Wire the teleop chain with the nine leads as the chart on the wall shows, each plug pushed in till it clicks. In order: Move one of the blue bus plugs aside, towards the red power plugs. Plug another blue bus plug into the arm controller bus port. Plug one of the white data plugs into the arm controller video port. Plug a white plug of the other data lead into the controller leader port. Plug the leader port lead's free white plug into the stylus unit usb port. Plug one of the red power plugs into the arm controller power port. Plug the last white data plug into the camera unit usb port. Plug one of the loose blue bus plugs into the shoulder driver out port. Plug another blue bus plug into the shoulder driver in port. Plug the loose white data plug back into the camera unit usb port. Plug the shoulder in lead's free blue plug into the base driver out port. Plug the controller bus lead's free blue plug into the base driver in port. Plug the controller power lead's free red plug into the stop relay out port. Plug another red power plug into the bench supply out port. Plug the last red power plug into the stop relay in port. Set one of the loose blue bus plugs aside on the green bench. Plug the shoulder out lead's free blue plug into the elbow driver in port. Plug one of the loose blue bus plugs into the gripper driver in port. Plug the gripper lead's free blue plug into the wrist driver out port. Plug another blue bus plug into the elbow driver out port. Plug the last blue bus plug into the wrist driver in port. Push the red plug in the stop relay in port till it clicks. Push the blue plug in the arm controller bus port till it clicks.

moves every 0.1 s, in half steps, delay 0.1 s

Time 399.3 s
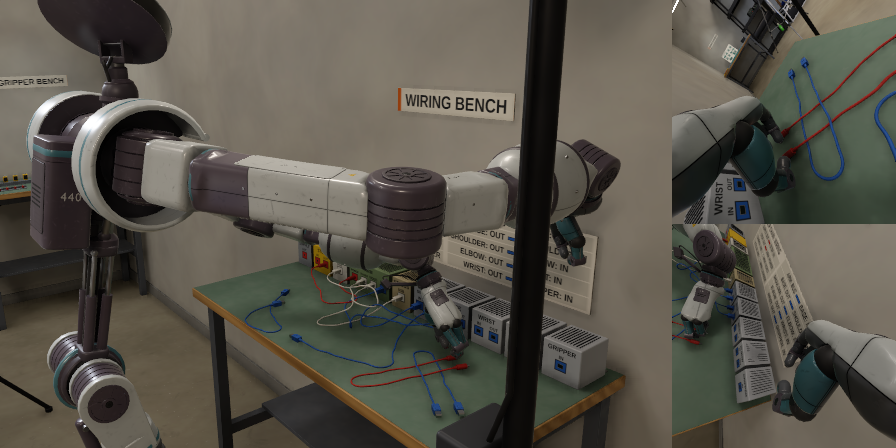C516 R619609564520598500503500600014t524534633i526583636m509555593e522557471 L566680599528596508468502595014t524466633i526418635m509446592e443606659

hold
hold
Lt500499500i500501501
L498508501t501500500i500501500
L497516502t501498499i501502499m500500499
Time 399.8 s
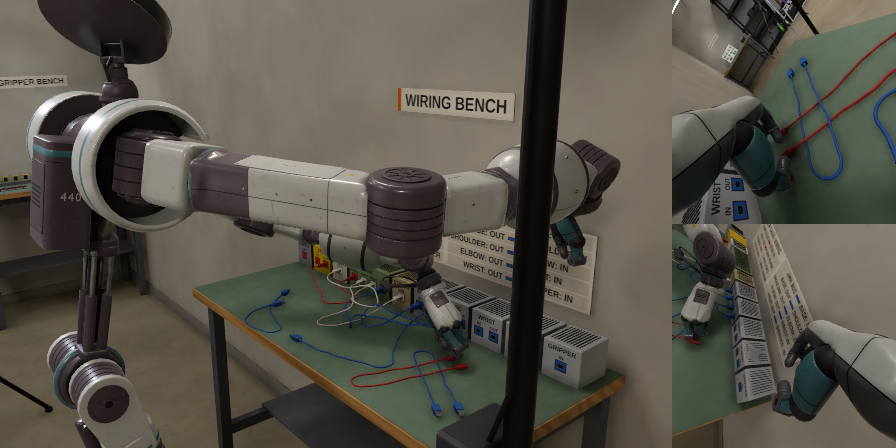C516 R619610564520598500503500600014t524534633i526583636m509555593e522558471 L566681599528596508468502595013t524466633i526418635m509446592e443605659

L497518502500496500500t500499500i500502500m500500501
L498514504500494500500t500501500i500501500
L499512506500494500500t500498499i500502499m500500499
L497514507500496500500t500499500i500501500m500499500
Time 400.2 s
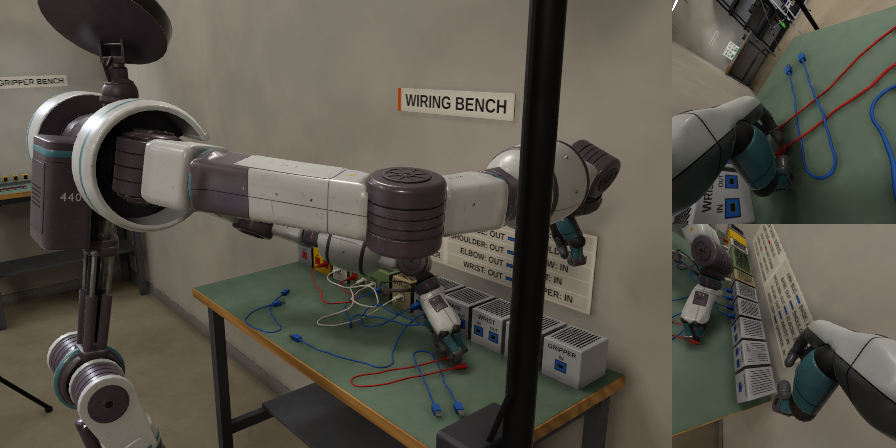C516 R619610564520598500503500600014t524534633i526583636m509555593e522558471 L566684599528596508465502594012t524465633i526420635m509446593e443607659

L499510503t500499500
L501506502502498499500t500498500i500502500m500500499
Lt501495499i501505499m500501496
Lt501495498
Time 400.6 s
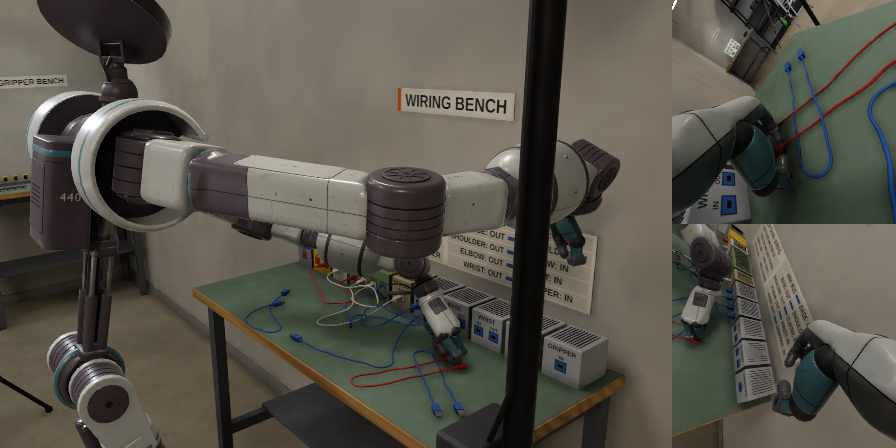C516 R619609563520598500503500600014t524534633i526583636m509555593e522558471 L566686600528596509463502593009t524463633i526422634m509446592e442608659

L499504503500500500500t500501500i500498501m500500502
Lt499503501i499495502
R500500500 L500500500i498494503
Li499494503
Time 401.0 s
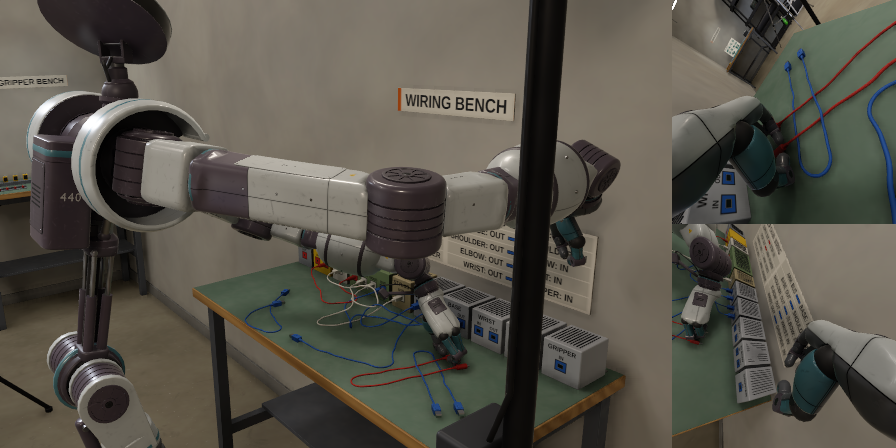C516 R619610564520598500503500600014t524534633i526583636m509555593e522558471 L565686600528596509463502593007t524462632i527423634m509446592e442608659

Lt500501501
Li499496502
hold
hold
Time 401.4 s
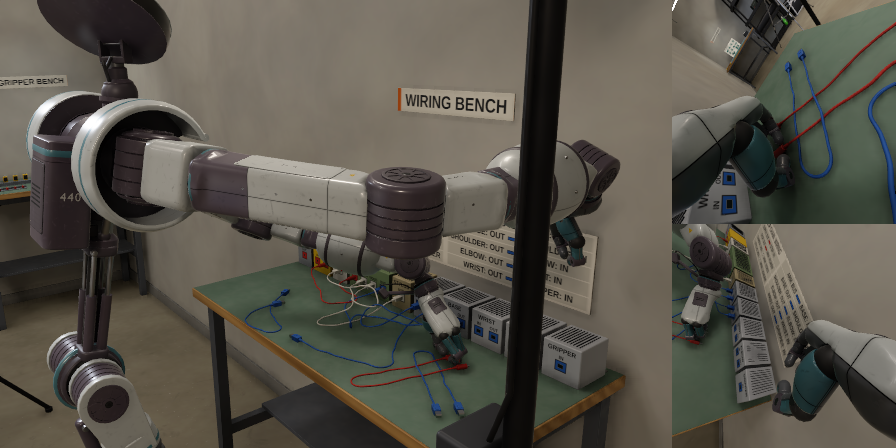C516 R619610563520598500503500600014t524534633i526583636m509555593e522558471 L565685600528596509463502593010t524463633i526420635m509446593e442608659

hold
L503504501t500496500i500502501
L504504499t500495500i500504501
Li500505501
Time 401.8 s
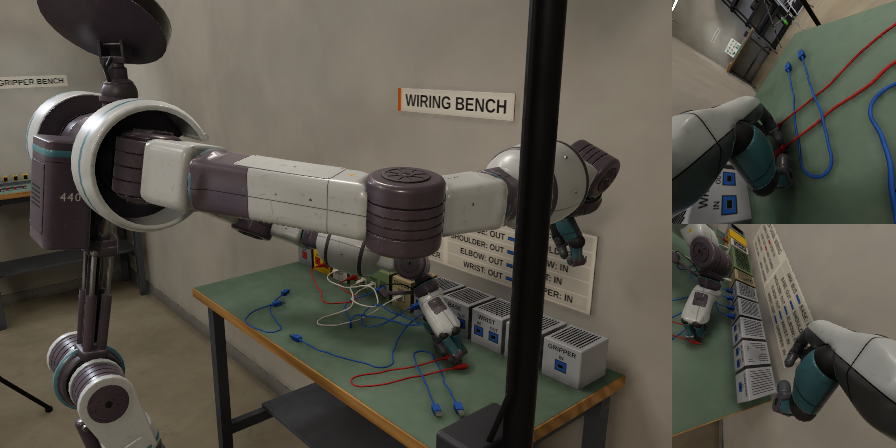C516 R619610563520598500503500600014t524534633i526583636m509555593e522558471 L566685600528596509463502593008t524462634i526421635m509446593e442608659

Lt500497500i500505500
Lt500498500i501505500
Lt500498500i501505500
Lt500497500i500504501
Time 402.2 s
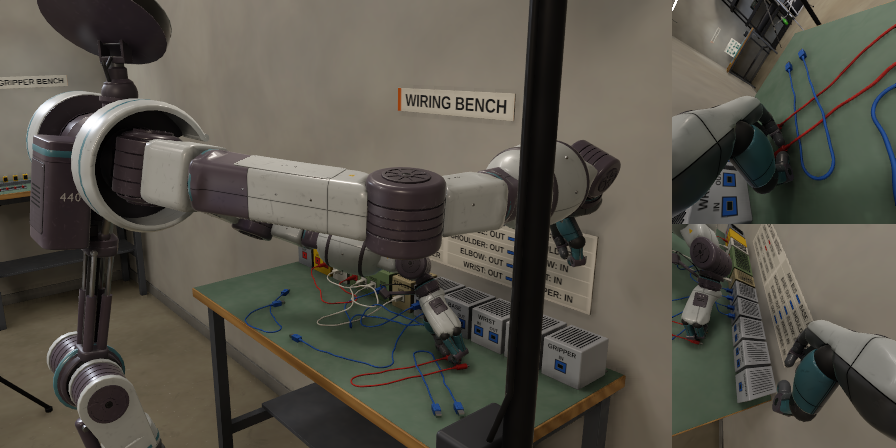C516 R619610563520598500503500600014t524534633i526583636m509555593e522558471 L566685599528596509463502593001t524458634i527427635m509446593e442608658

Lt500501499i500499500
Lt500498498i500502499m500500499
L499504503t501494496i501505497m500500496
L498498501t501491496i501508496
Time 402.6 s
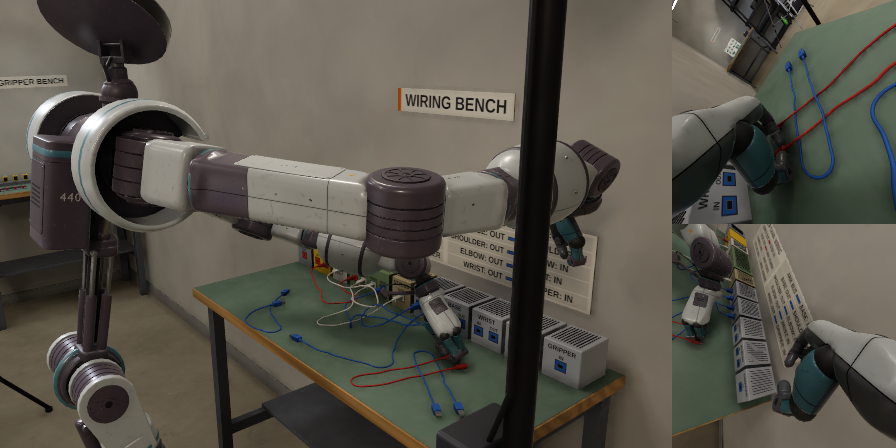C516 R619610563520598500503500600014t524534633i526583636m509555593e522558471 L566685600528596509463502593000t524457633i527428634m509446592e442608658

L499492503m500500496
L501484502t501493497i501507497m500500496
L500476500t501496499i501504499m500500496
L500474500t501497499m500500496
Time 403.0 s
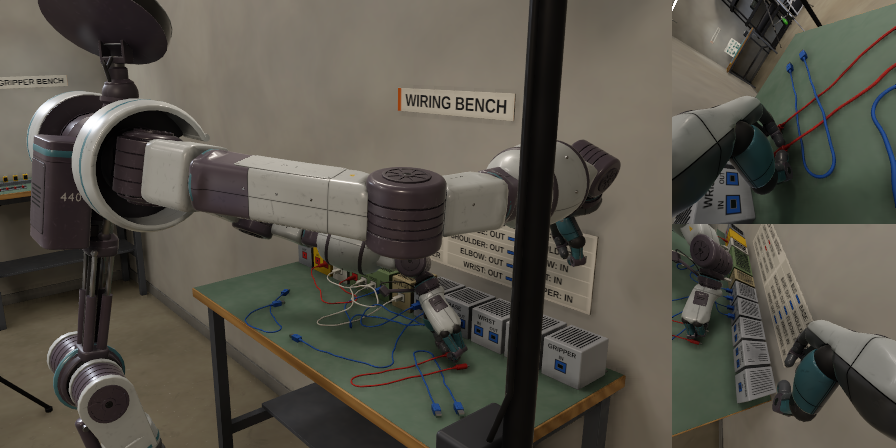C516 R619610564520598500503500600014t524534633i526583636m509555593e522558471 L566683600528596509463502593000t524456632i527429635m509446586e442607660

L500474500m500500496
L500478500m500500496
L500484500m500500496
L500492500
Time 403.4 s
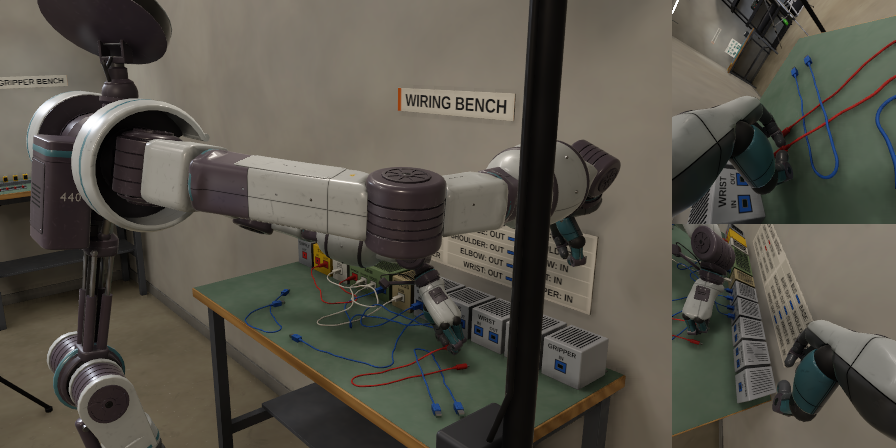C516 R619610563520598500503500600014t524534633i526583636m509555593e522558471 L566678600528596509463502593000t524456633i528429635m509446581e442604662

Lt500496499m500499498
hold
hold
L483490504500496500500i501505498m500499500
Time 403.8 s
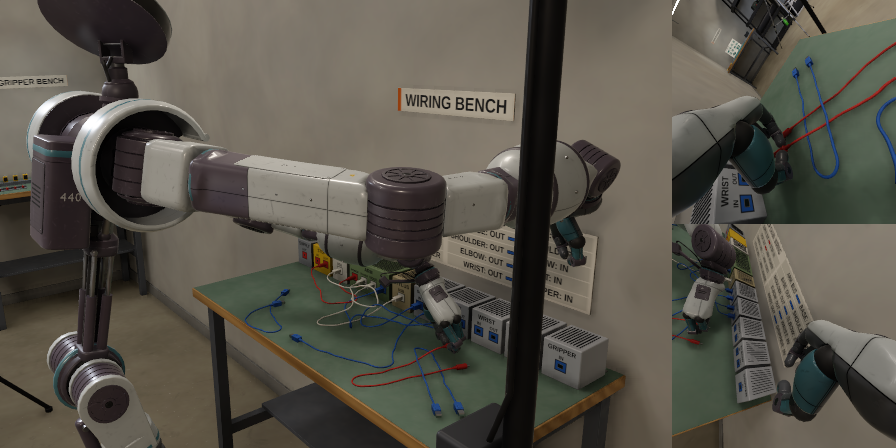C516 R619610563520598500503500600014t524534633i526583636m509555593e522558471 L566678600528596509463502593000t524456633i528429635m509445579e442604662

L464482507500492500500t501495498
L451476514500490500500i501506497
L445478515497492499500t501494498i500507497
L431480520499498498500t501492497i501508496
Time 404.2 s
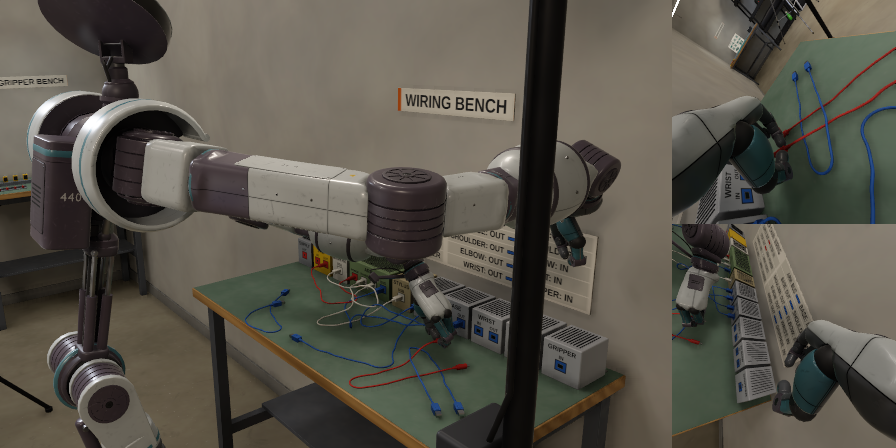C516 R619610563520598500503500600014t524534633i526583636m509555593e522558471 L559674602528595511458502591000t524456633i528429635m509444579e438603670

L418486524499506498500t501491496i501509495
L404488529498526497500t502490495i502510494
L395490535496542498500t502488495i502511494
L391488535494546499500t502488494i502512493
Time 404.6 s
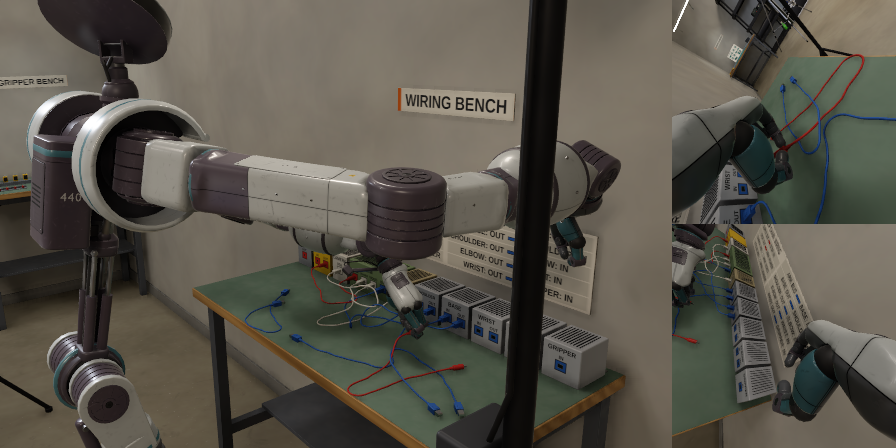C516 R619610563520598500503500600014t524534633i526583636m509555593e522558471 L542670606532595507468503595000t524456633i527429635m509444579e426603684

L393486534494542502500e433496558
L394488533495532503500
L395488535494522506500
L395490537496514508500
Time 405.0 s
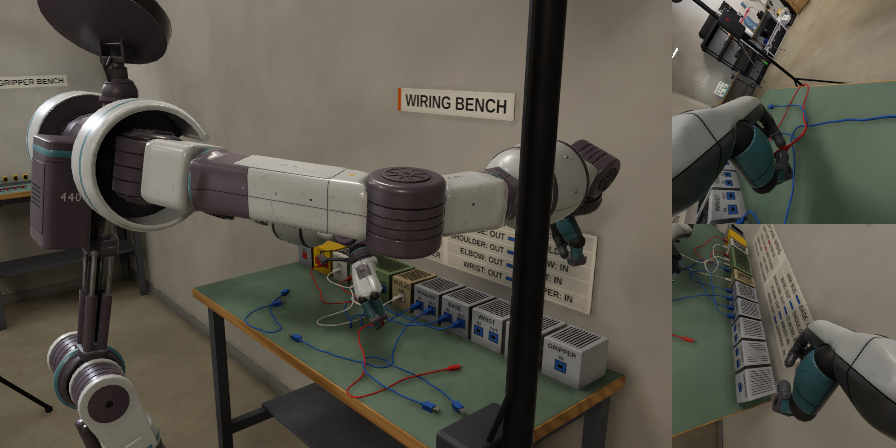C516 R619610563520598500503500600014t524534633i526583636m509555593e522558471 L520668613533594497493506600000t524456633i527429635m509444579e410603697

L397490543496512508500
L401492550494508506500
L406492561493504507500
L416494572496500508500
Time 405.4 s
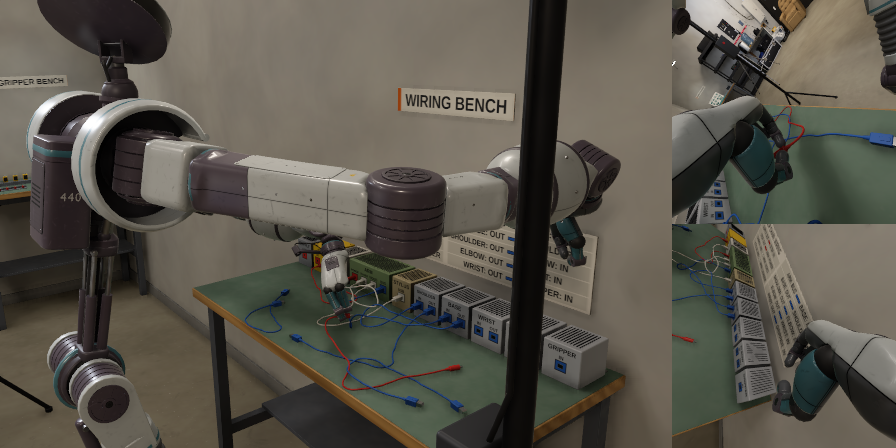C516 R619610563520598500503500600014t524534633i526583636m509555593e522558471 L499666621529595492499509600000t524456633i527429635m509444579e393602707

L424496580497496507500
L430500586497492507500
L434500591498490508500
L436500591500488507500e413468528
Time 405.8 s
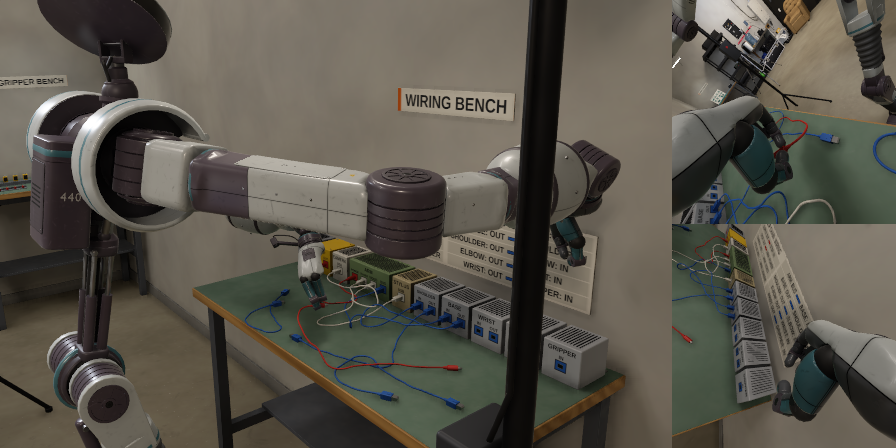C516 R619610563520598500503500600014t524534633i526583636m509555593e522558471 L483665638526596491495511599000t524456633i527429635m509444579e373599715

L437502593499486506500e411466526
L437502593501484504500t501490496i502511494
L436502591499484506500t501491496i502510494
L439498592501484504500t502493497i502508495
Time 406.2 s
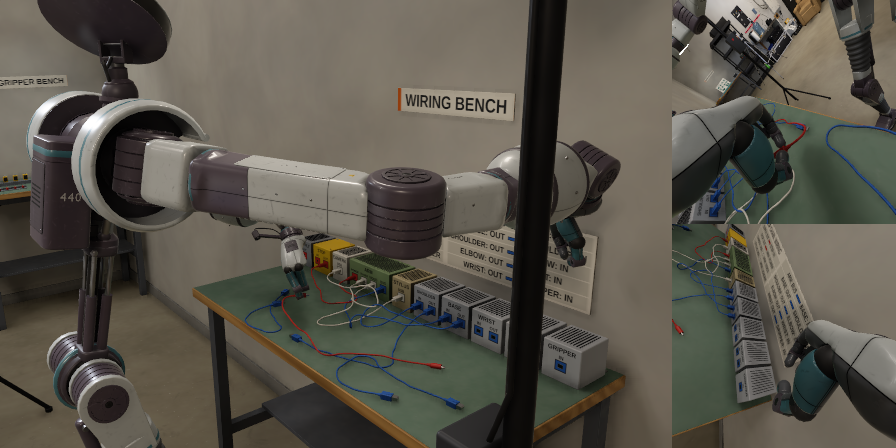C516 R619610563520598500503500600014t524534633i526583636m509555593e522558471 L469665656524597493484511598000t524456633i527429635m509444579e355593720

L440498594501484504500t502491496i502509494
L437502593501482504500t501492497i501508495
L437502593501480504500t501495498i501506497m500500499
L437500593499480503500t500495498
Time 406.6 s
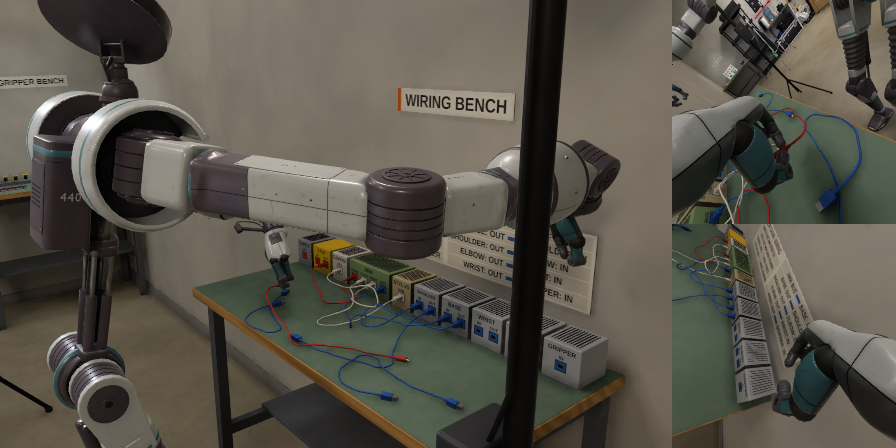C516 R619610563520598500503500600014t524534633i526583636m509555593e522558471 L456665676522598496472510595000t524456633i527429635m509444579e337587721

L439500592501480502500
L439502592501480502500
L443500594501480502500
L448500598501480502500t501494497i501507496m500500501
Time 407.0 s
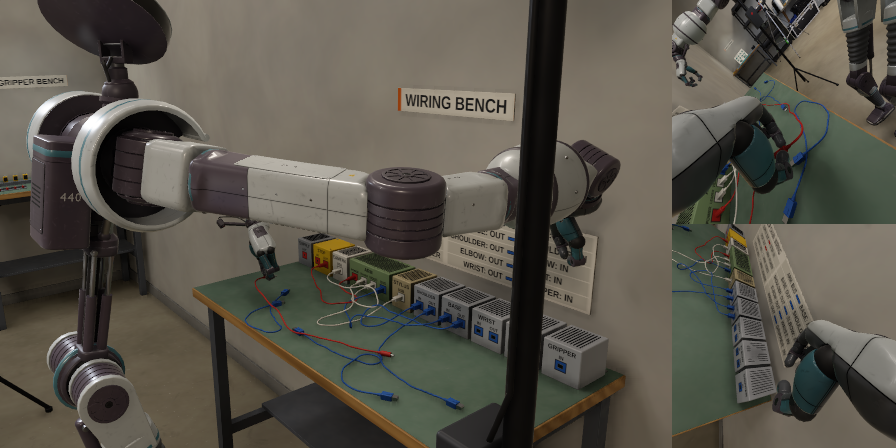C516 R619610563520598500503500600014t524534633i526583636m509555593e522558471 L443665695521598499458510590000t524456633i527429635m509444578e320580720

L457502601503480501500t501495498i501506497
L477502605504480499500
L497504606506482498500t500495498e496488501
L522504604505482497500t500494498e516500506
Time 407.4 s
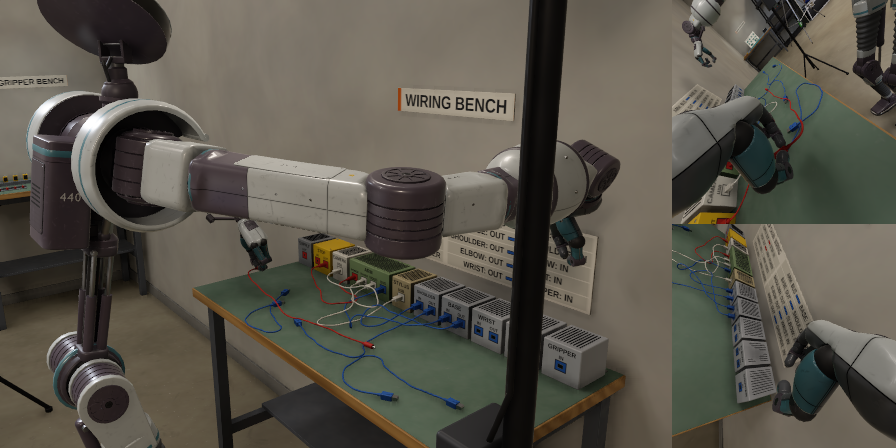C516 R619610563520598500503500600014t524534633i526583636m509555593e522558471 L436665715521598504446508584000t525456633i527429635m509444579e311575718

L541504600507482496500t500495498e532510508
L556508593511478495500t500494497i501507496e539516507
L563504590514474495500t501493497i502508495
L566504583514482495500t501491496i502509495
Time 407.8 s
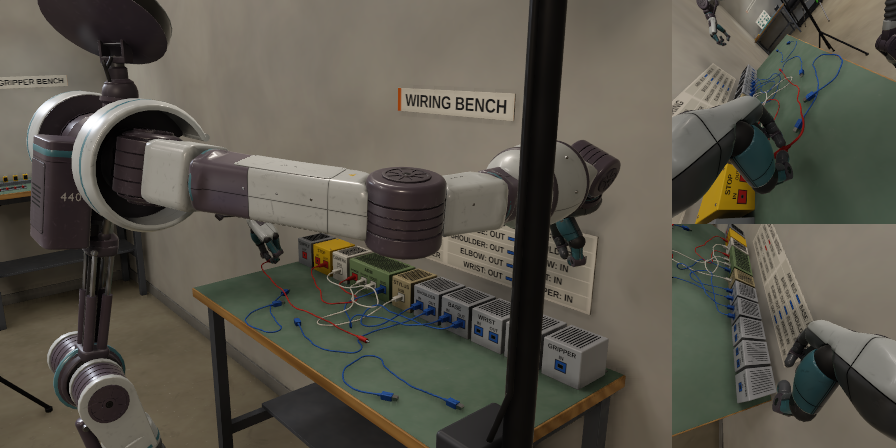C516 R619609564520598500503500600014t524534633i526583636m509555593e522558471 L444666736523597512435506576000t524456633i527429635m509444579e317576720

L564508577512494497500t501490496i502510494
L560506561509504499500t501489495i502512493
L550506546507506500500t501488495
L542504534504508499500
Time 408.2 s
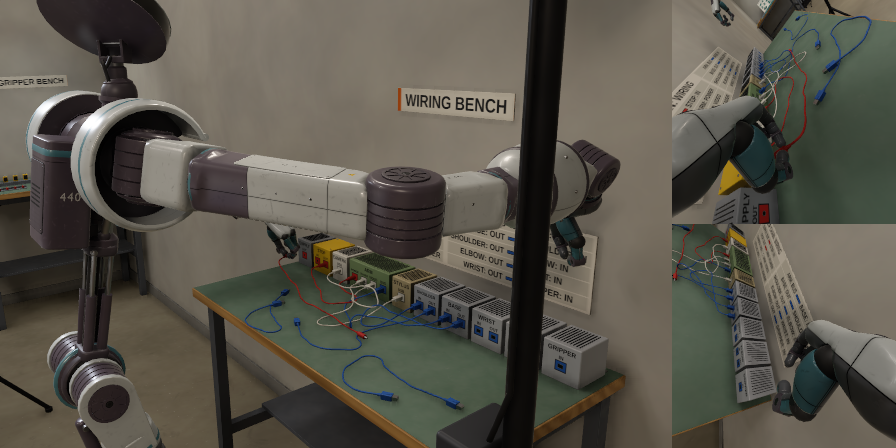C516 R619610563520598500503500600014t524534633i526583636m509555593e522557471 L456667751524596518432503574000t525456633i527430635m509444579e329581721

L536504529503508501500t501490496i502511494
L524502518t500494497i501508495m500500499
Lt500496498i501506496
hold
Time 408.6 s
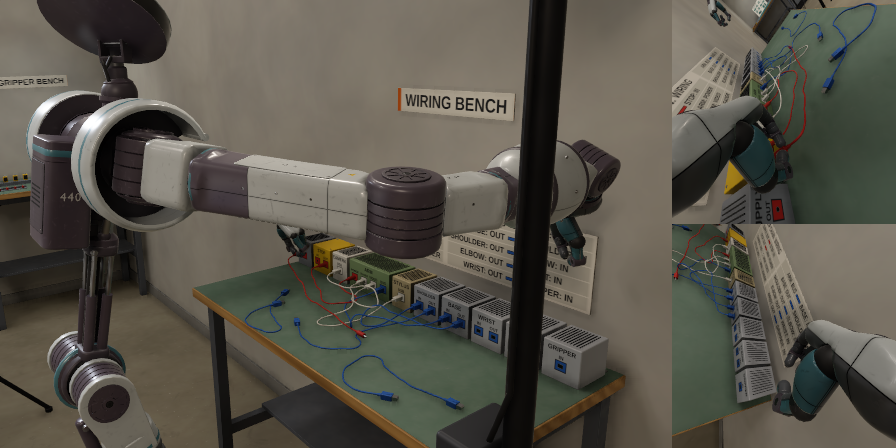C516 R619610563520598500503500600014t524534633i526583636m509555593e522557471 L463668756524595518435502576000t525456633i527429635m509444578e340584722

Li501506497
hold
hold
hold
hold
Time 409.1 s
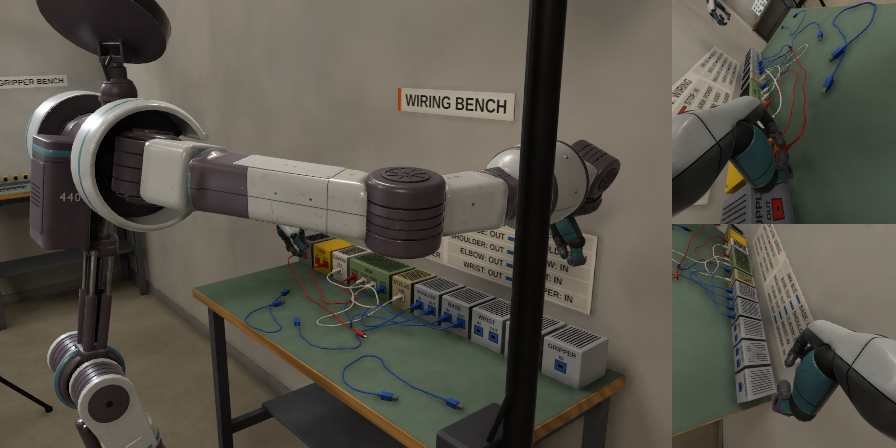C516 R619610563520598500503500600014t524534633i526583636m509555593e522557471 L462668756524595518435502576000t524456633i527430635m509444578e339584722

hold
hold
hold
hold
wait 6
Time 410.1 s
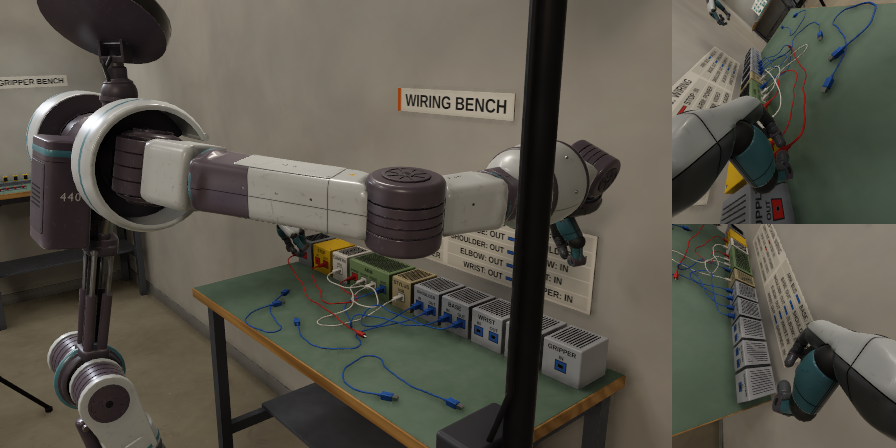C516 R619610563520598500503500600014t524534633i526583636m509555593e522557471 L462668756524595518435502576000t524456633i527430635m509444578e339584722

L494502516t500494498i501507496m500500501
L488504532500502500500t501493497i502508495
L482504548
L482506556t501492497
L483512557500502500500t500492497
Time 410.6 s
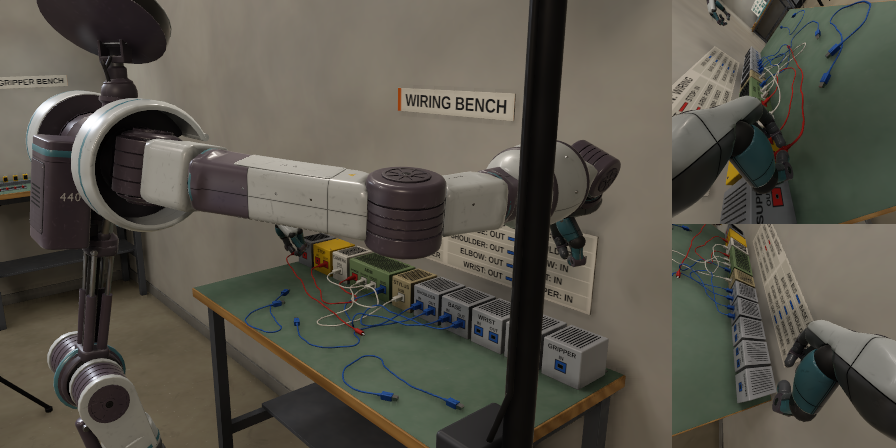C516 R619610563520598500503500600014t524534633i526583636m509555593e522557471 L460669762524595518436502577000t525456633i528430635m509444579e341585722

L487518552
L499528537
L511530524
L515528512i501509495
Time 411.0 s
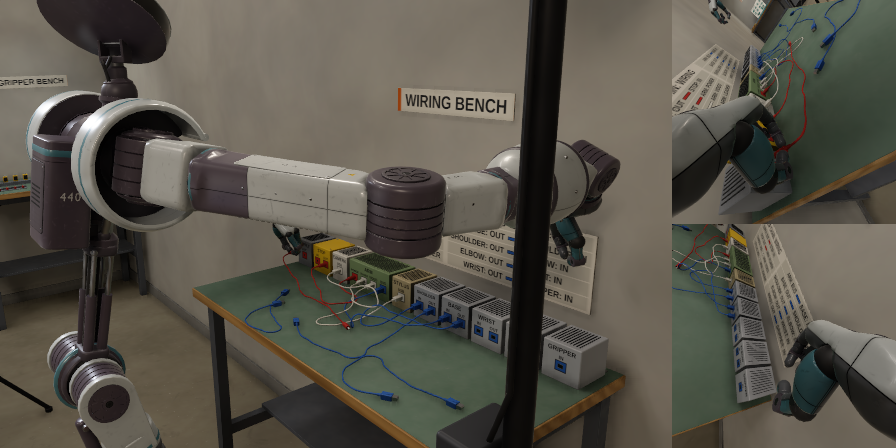C516 R619610564520598500503500600014t524534633i526583636m509555593e522557471 L458672772525595517437502577000t524456633i528430635m509444579e346587721

L514518510
L507508507
hold
L500500500
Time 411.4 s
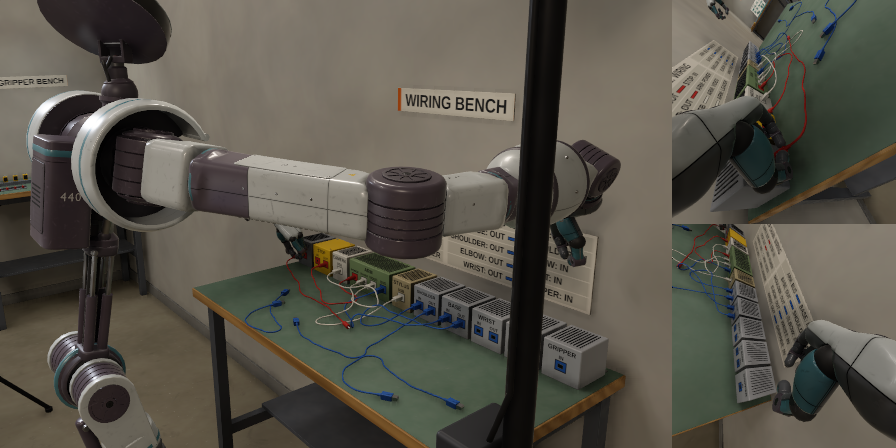C516 R619610563520598500503500600014t524534633i526583636m509555593e522557471 L460676774525595517437502577000t524456633i527430635m509444579e352590721

hold
hold
hold
hold
hold
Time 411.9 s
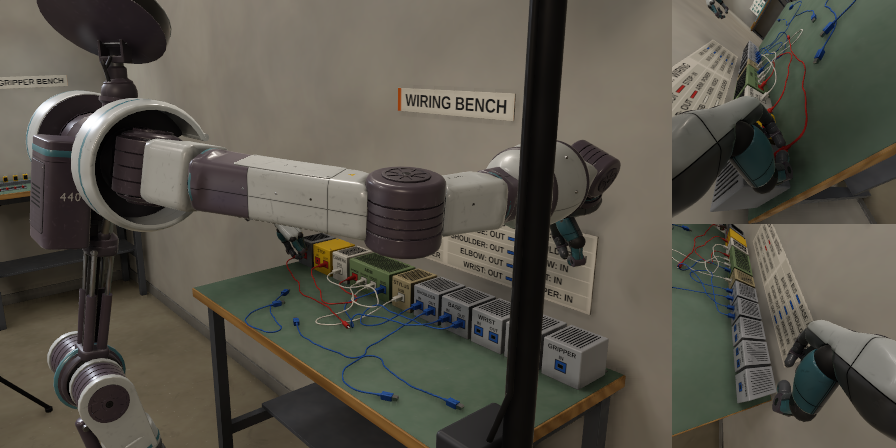C516 R619610563520598500503500600014t524534633i526583636m509555593e522557471 L460676774525595518437502577000t524456633i527430635m509444579e352590721

hold
L501502502t501491496i502510494
L505504504501498502500t501490496i502511494
L509504506
L509502506
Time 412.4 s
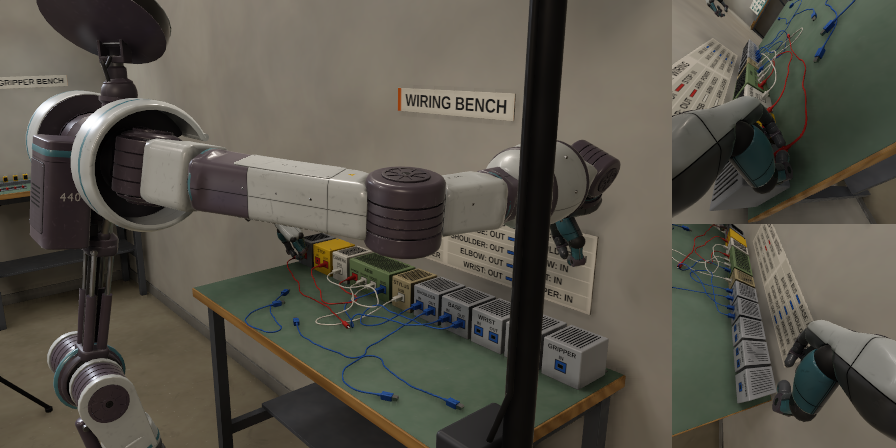C516 R619610563520598500503500600014t524534633i526583636m509555593e522557471 L461677775524595518436501577000t524456633i527430635m509444579e353590721

L506502506
L505500504
L505500504
L502500503500498500500
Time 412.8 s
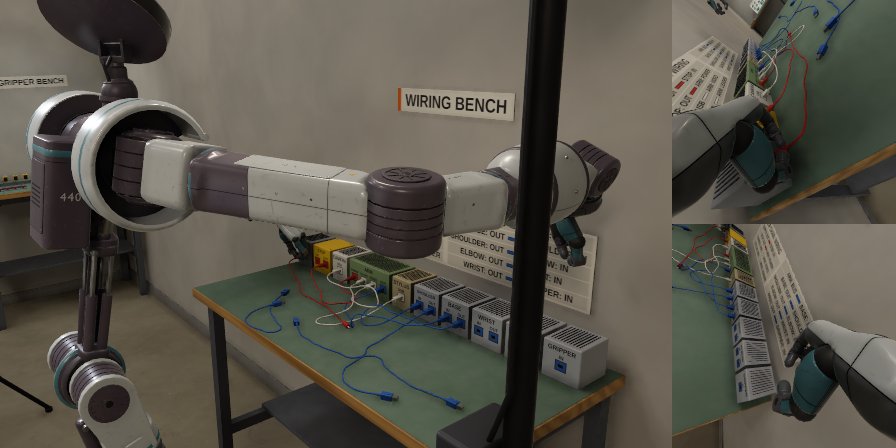C516 R619610563520598500503500600014t524534633i526583636m509555593e522557471 L462677776524595518436501577000t524456634i527430635m509444579e355590720

Lt501488494i503513492
L501498502t501485493i503515491
Lt502483492i504517489
Lt502481490i503519487
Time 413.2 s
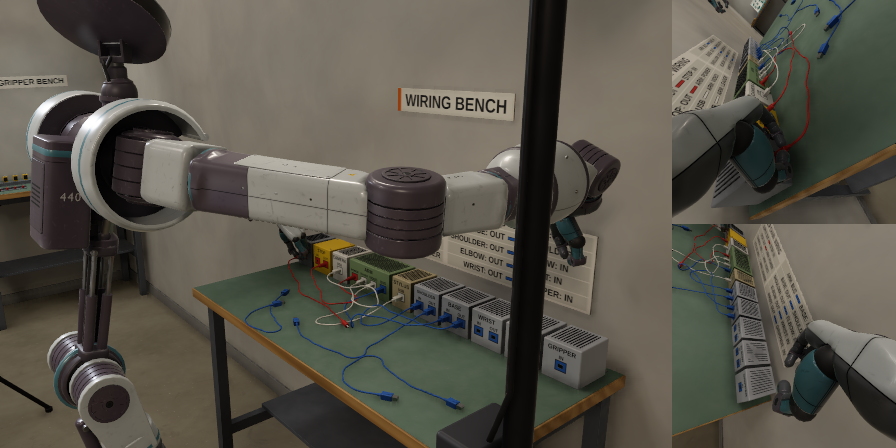C516 R619610563520598500503500600014t524534633i526583636m509555593e522557471 L462677776523595518435501576000t525456634i528430635m509444579e355590720

Lt503479489i505521486
Lt503478488i505522485
hold
L502496503502504499500
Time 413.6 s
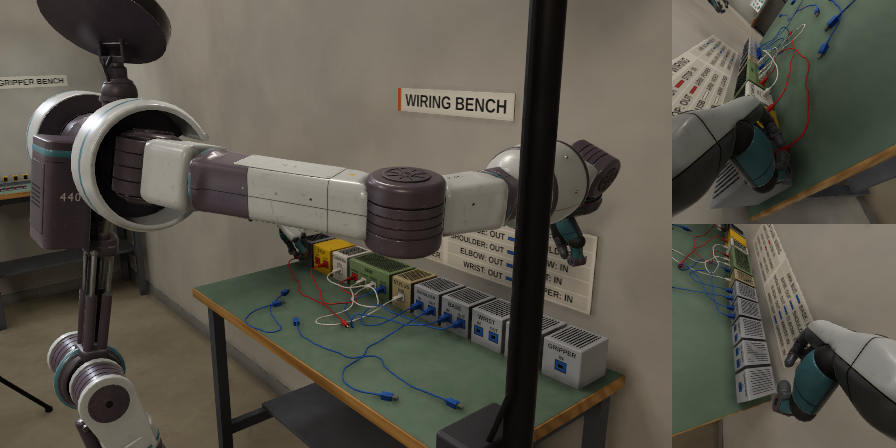C516 R619610563520598500503500600014t524534633i526583636m509555593e522557471 L462677776523595518435501576000t524456634i527430635m509444579e355590720

L506494506502508496500
L507494507506510491500
L508494509510508486500
L510492510514508481500
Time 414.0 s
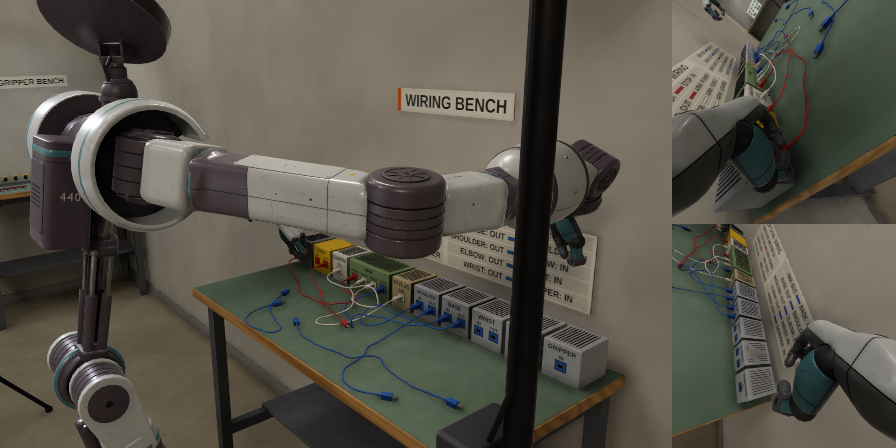C516 R619610563520598500503500600014t524534633i526583636m509555593e522557471 L463677776528594520440501580000t525456634i527430635m509444579e356591720

L512490511514508478500
L512490511514508478500
L513490513513506479500t500477486i504521486
L515490514510506483500
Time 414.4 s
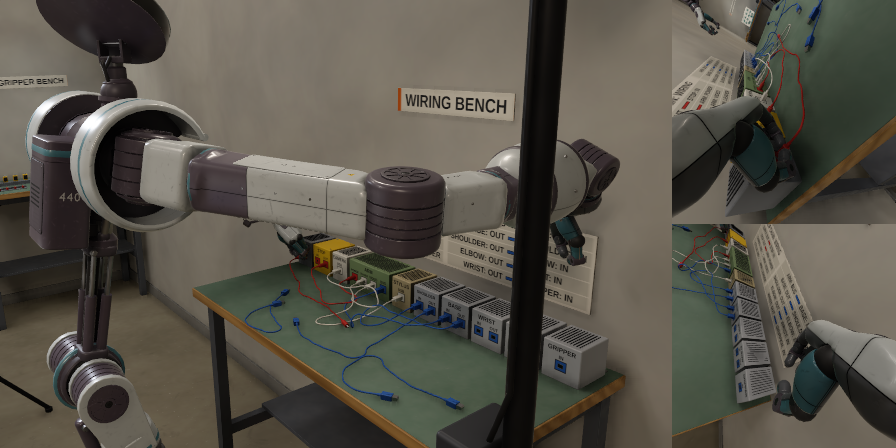C516 R619609563520598500503499600014t524534633i526583636m509555593e522557471 L464677777541587526445501583000t529455634i527429636m509444579e351593719

L516490516
L520490518504502495500
L520492518
L517494515
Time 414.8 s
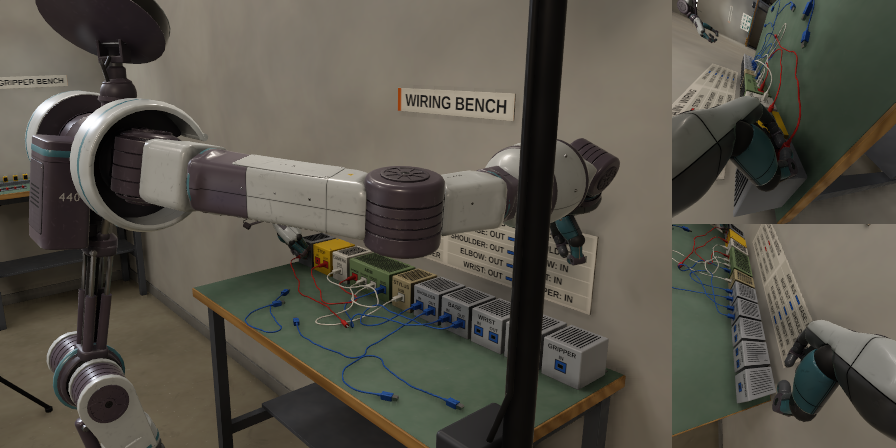C516 R619609563520598500503499600014t524534633i526583636m509555593e522557471 L466676778546584528447501585000t532454634i528429635m509444579e350595719

hold
hold
hold
hold
L508494509t495480487i503521487
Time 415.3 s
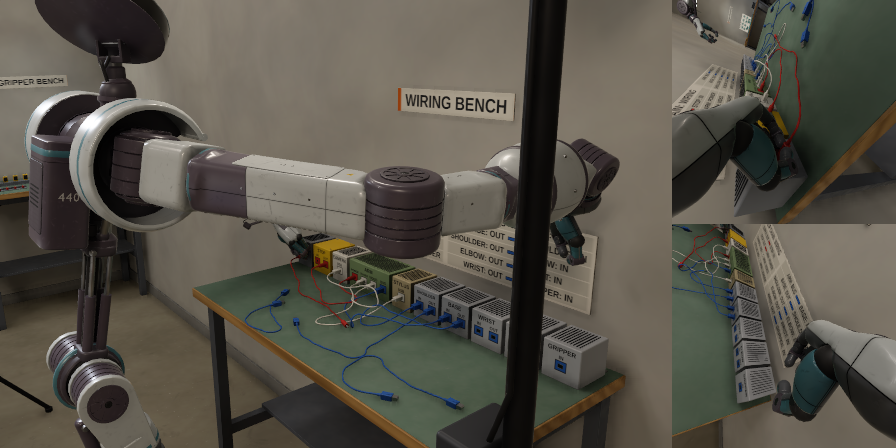C516 R619609563520598500503499600014t524534633i526583636m509555593e522557471 L466676778546584528447501585000t532454633i528429635m509444579e350595719

L502494503t495482489i503519489
L497494499499500498500t495483490i503517490
L495494496t495484491i503516491
L495494496t495485491i503515491
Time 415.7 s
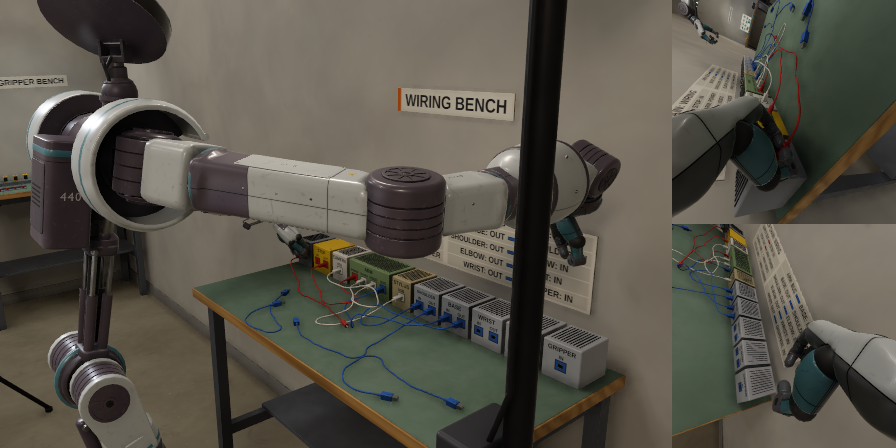C516 R619610563520598500503500600014t524534633i526583636m509555593e522557471 L465676778547584528448501585000t531455634i527429636m509444579e349594719

hold
Lt496486491
Li503514492
L499498498
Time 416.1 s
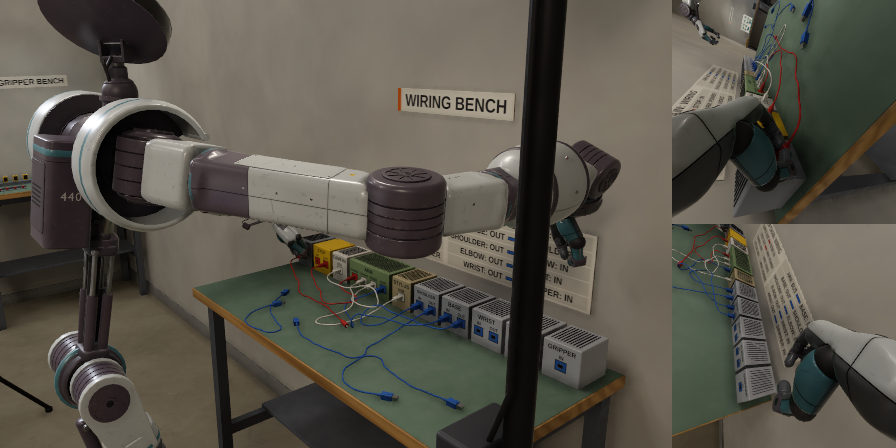C516 R619610564520598500503500600014t524534633i526583636m509555593e522557471 L465676778547584528447501585000t530455634i527429636m509444579e348594719

hold
hold
hold
L500500500
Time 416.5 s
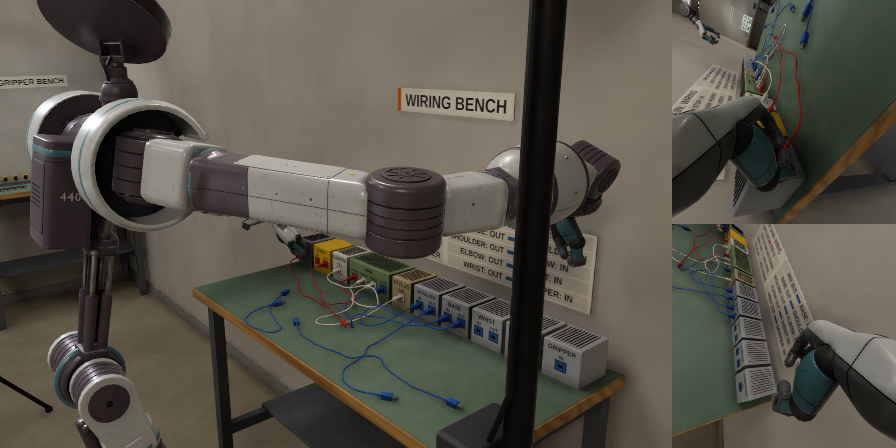C516 R619610563520598500503500600014t524534633i526583636m509555593e522557471 L465677778547584528447502585000t529455634i527429636m509444579e348595719

hold
hold
hold
Lt498486492i502513492
L499494498t499493497i501507497
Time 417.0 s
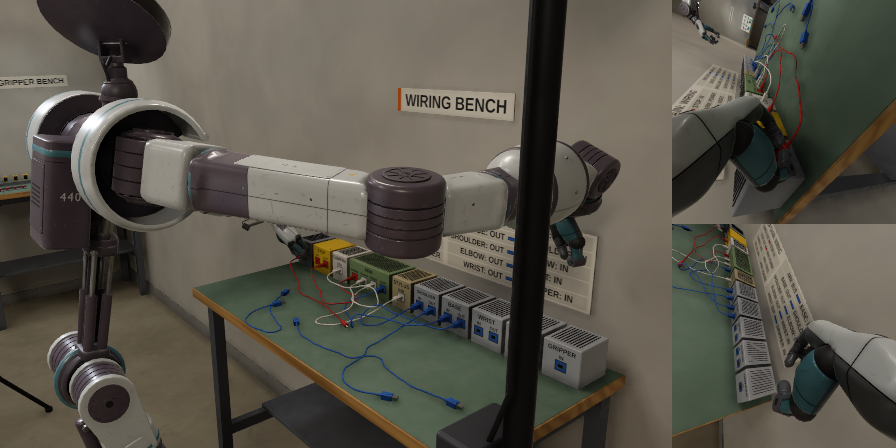C516 R619610563520598500503500600014t524534633i526583636m509555593e522557471 L465677778547584528447502585000t529455634i527429636m509444579e349595719

L499490498t501500500i501500500
L499490498t500501500
Li500499500
Lt500501499i500499499
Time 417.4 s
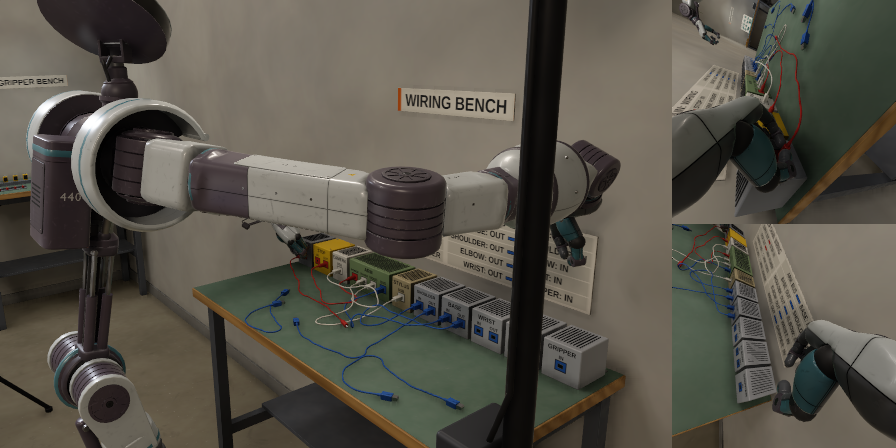C516 R619610563520598500503500600014t524534633i526583636m509555593e522557471 L465676778547584528447501585000t529457634i528428636m509444579e348594719

L500498500t500502499i499498499
Lt500506499i499494499m500500501
Lt498508500i499492500m500501506
Lt497508500i499492500m500500507
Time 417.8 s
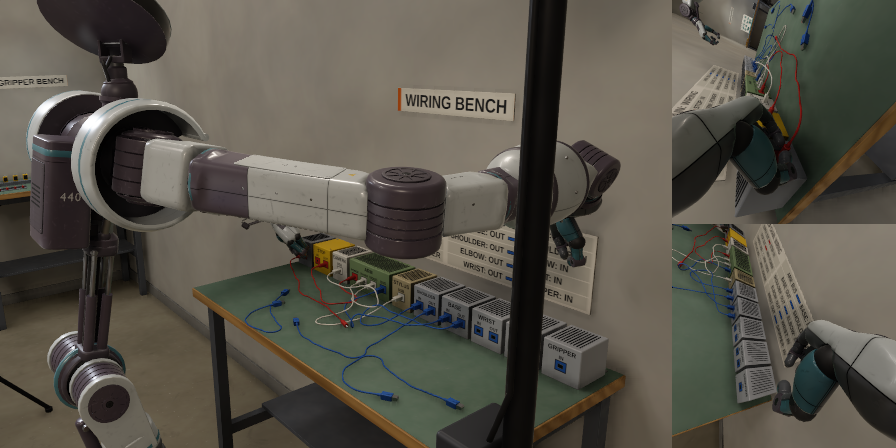C516 R619610563520598500503500600014t524534633i526583636m509555593e522557471 L465676777547584528447501585006t529461633i527424635m509444580e347594719

Lt496504500m500500507
Lm500500507
Lm500501506
Lm500501505
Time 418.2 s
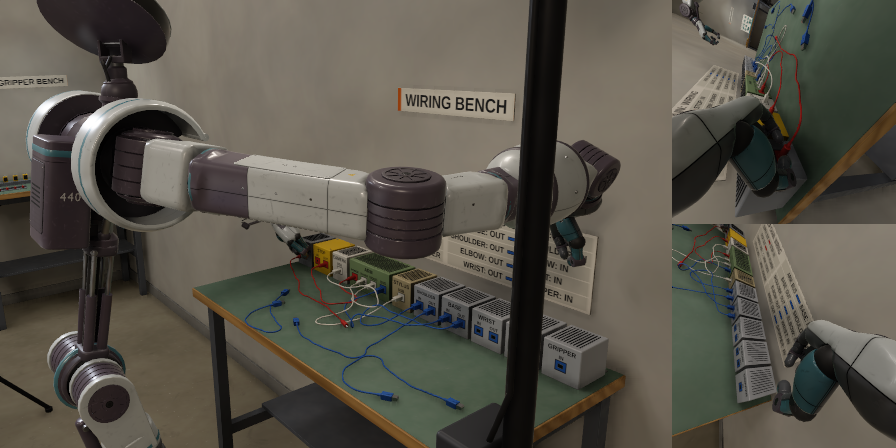C516 R619610563520598500503500600014t524534633i526583636m509555593e522557471 L465676777547584528447501585015t525466633i526418635m509445589e348594719

hold
L494490494
L481476486501500502500
L469464472
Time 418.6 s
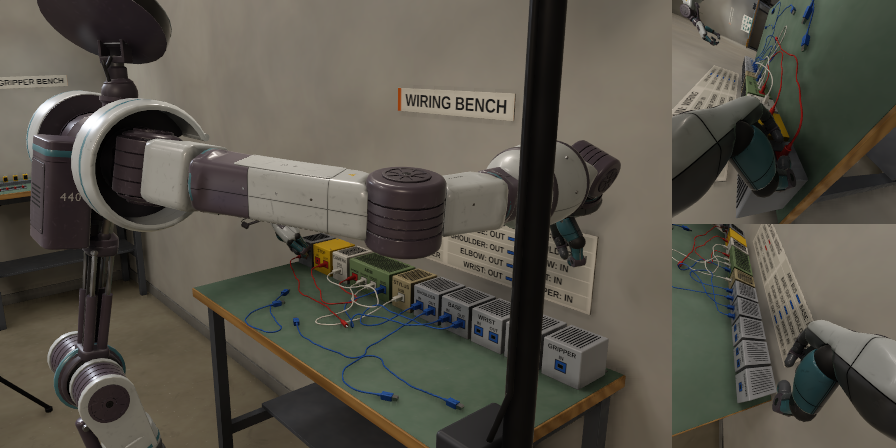C516 R619610563520598500503500600014t524534633i526583636m509555593e522557471 L464675777547584528447501585014t524466633i526417635m509446593e347594719

L463458460499504503500
L476464439498516501500
L501472420498530504500
L526484396496542505500
